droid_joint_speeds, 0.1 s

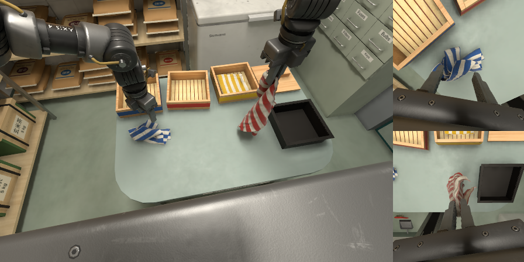R joints 123 42 -120 121 -72 18 152, 458 -300 300, 0 0 -100, 22 -98 0, 10. L joints 97 8 -122 90 -59 7 122, 531 100 122, 0 0 -100, -77 -64 0, 59. Torso joints 804. Camera 115 -12 683, 48 -9 -87, -18 -98 0

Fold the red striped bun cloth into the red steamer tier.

[-0.02, 0.05, -0.01, 0.06, 0.01, -0.05, -0.52, 0.95, 0.03, 0.02, 0.00, 0.06, 0.00, -0.01, -0.05, 0.46, 0.000]
